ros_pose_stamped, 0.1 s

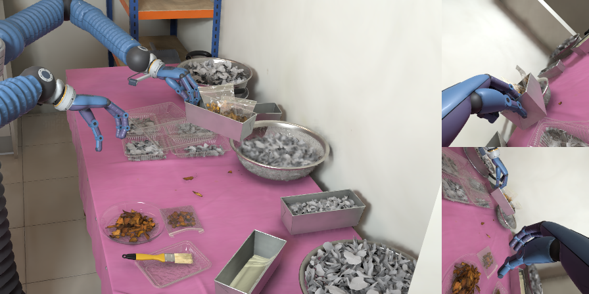R 598 144 244, 39 12 -91, 38 88 28, 49, tips 15 10 144, 23 74 142, 6 74 142, -11 74 138. L 589 594 172, 61 2 -80, -79 -4 -61, 0, tips 14 -35 144, 24 -48 143, 7 -52 143, -9 -36 57. Camera 1407 -884 955, -37 79 -49, 89 46 6
right_pose: {position: {x: 0.5976, y: 0.1442, z: 0.2440}, orientation: {x: 0.220, y: 0.953, z: 0.105, w: 0.180}}
right_gripper: {position: 0.0490}
right_thumb: {thumb_x: 0.0148, thumb_y: 0.0101, thumb_z: 0.1440}
right_index: {index_x: 0.0230, index_y: 0.0739, index_z: 0.1422}
right_middle: {middle_x: 0.0057, middle_y: 0.0742, middle_z: 0.1419}
right_ring: {ring_x: -0.0106, ring_y: 0.0744, ring_z: 0.1379}
left_pose: {position: {x: 0.5891, y: 0.5940, z: 0.1720}, orientation: {x: -0.687, y: 0.653, z: -0.223, w: 0.229}}
left_gripper: {position: 0.0002}
left_thumb: {thumb_x: 0.0143, thumb_y: -0.0347, thumb_z: 0.1439}
left_index: {index_x: 0.0241, index_y: -0.0483, index_z: 0.1428}
left_middle: {middle_x: 0.0070, middle_y: -0.0516, middle_z: 0.1425}
left_ring: {ring_x: -0.0091, ring_y: -0.0361, ring_z: 0.0574}

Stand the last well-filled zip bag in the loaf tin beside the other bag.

right_pose: {position: {x: 0.5975, y: 0.1442, z: 0.2440}, orientation: {x: 0.220, y: 0.953, z: 0.105, w: 0.180}}
right_thumb: {thumb_x: 0.0147, thumb_y: 0.0085, thumb_z: 0.1434}
right_index: {index_x: 0.0230, index_y: 0.0740, index_z: 0.1422}
right_middle: {middle_x: 0.0057, middle_y: 0.0742, middle_z: 0.1418}
left_pose: {position: {x: 0.6036, y: 0.6245, z: 0.1707}, orientation: {x: -0.737, y: 0.593, z: -0.204, w: 0.251}}
left_gripper: {position: 0.0000}
left_thumb: {thumb_x: 0.0188, thumb_y: -0.0597, thumb_z: 0.1405}
left_index: {index_x: 0.0205, index_y: -0.0356, index_z: 0.1365}
left_middle: {middle_x: 0.0056, middle_y: -0.0378, middle_z: 0.1340}
left_ring: {ring_x: -0.0091, ring_y: -0.0353, ring_z: 0.0575}
